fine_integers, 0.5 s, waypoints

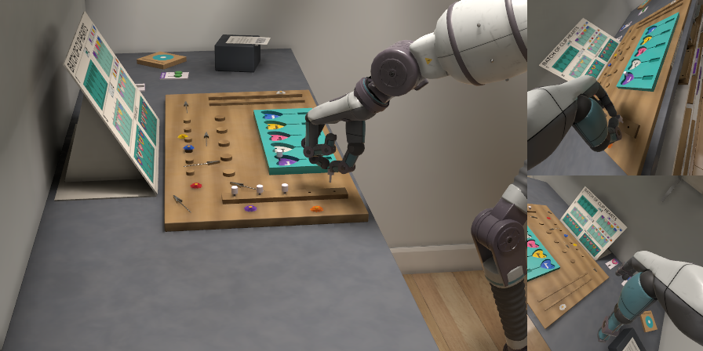R 537 -546 284, 0 0 -100, 100 0 0, 119, tips 21 -14 152, 30 130 154, 6 130 155. L 752 126 68, 15 0 -99, -46 88 -7, 0, tips 24 -45 133, 27 -69 135, 9 -55 79. Camera 1543 1374 696, -43 -81 -40, -88 47 0
53677,-54572,28418,22202,22207,6,11900,2126,-1355,15192,2996,12957,15361,573,13026,15452,75184,12577,6789,-7184,29049,-481,0,2405,-4535,13254,2739,-6903,13459,882,-5538,7942

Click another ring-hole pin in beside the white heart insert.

53738,-54662,28305,22203,22217,-3,11900,2125,-1353,15192,2996,12954,15362,572,13022,15453,78750,1644,8762,-7188,29066,-457,0,2407,-4620,13254,2749,-6752,13361,883,-5450,8447
